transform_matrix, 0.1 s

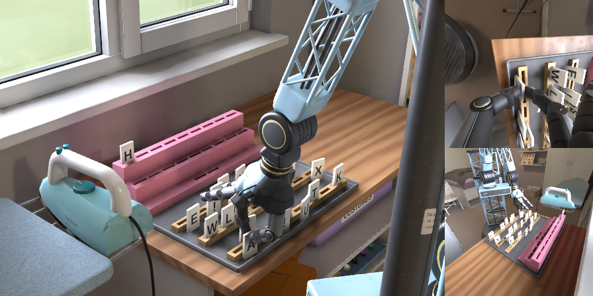R 482 239 67, 23 14 -96, 83 49 27, 1, tips 0 -8 175, 30 127 155, 0 17 179, -30 127 155. Camera -621 545 823, 88 -19 -44, -20 -98 2
matrix: -0.507 0.830 0.230 0.482 0.862 0.488 0.140 0.239 0.004 0.269 -0.963 0.067; gripper: 0.001; thumb: 0.000 -0.008 0.175; index: 0.030 0.127 0.155; middle: 0.000 0.017 0.179; ring: -0.030 0.127 0.155

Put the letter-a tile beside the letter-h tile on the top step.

matrix: -0.507 0.830 0.230 0.482 0.862 0.488 0.140 0.239 0.004 0.270 -0.963 0.071; gripper: 0.000; thumb: 0.000 0.001 0.170; index: 0.030 0.127 0.154; middle: 0.000 0.005 0.175; ring: -0.030 0.127 0.154
